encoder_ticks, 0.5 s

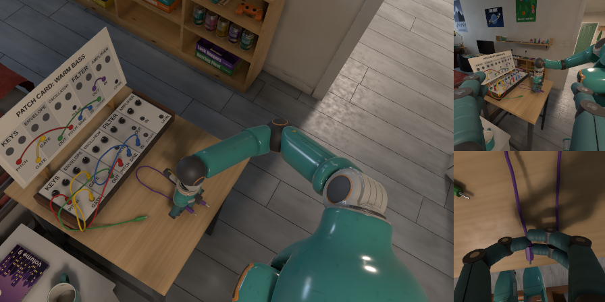R joints 41 49 -35 118 60 -105 166, 381 -215 24, 0 0 -100, -31 -95 0, 0, tips 0 -10 129, 12 5 129, -12 10 130. L joints 16 37 34 132 -62 78 -120, 326 207 350, 28 -96 -7, -96 -28 -2, 126, tips 0 75 145, 12 -74 147, -12 -74 147. Torso joints 474. Base. Camera 286 175 1071, 3 -51 -86, -93 -33 15
2514,2604,1653,3389,2726,854,3932,0,0,-10,129,12,5,129,-12,10,130,2234,2471,2437,3552,1343,2939,680,126,0,75,145,12,-74,147,-12,-74,147,474,0,0,2048

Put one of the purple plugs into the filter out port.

2374,2736,1788,3508,2592,1111,3824,0,0,8,116,12,-8,121,-12,-6,121,2234,2470,2436,3552,1343,2939,679,126,0,75,145,12,-74,147,-12,-74,147,475,0,0,2048
